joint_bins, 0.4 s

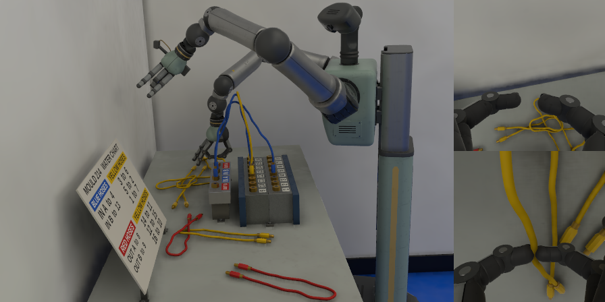R joints 112 3 -121 84 -64 21 141, 569 -8 43, 5 -3 -100, 87 49 3, 0, tips 0 -4 128, 23 85 141, 0 14 127, -23 93 137. L joints 146 44 -120 94 -67 7 -131, 676 299 402, 71 0 -71, 0 -100 0, 17, tips 0 18 129, 23 -100 131, 0 -16 130, -23 -100 131. Torso joints 621. Base. Camera -75 1980 726, 28 -91 -30, -96 -27 -5

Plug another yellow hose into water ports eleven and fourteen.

127 154 141 162 122 119 179 1 128 128 128 128 124 130 128 128 128 128 121 132 128 128 128 127 128 128 127 35 128 128 128 128 128 128 128 128 128 128 128 128 127 128 128 128
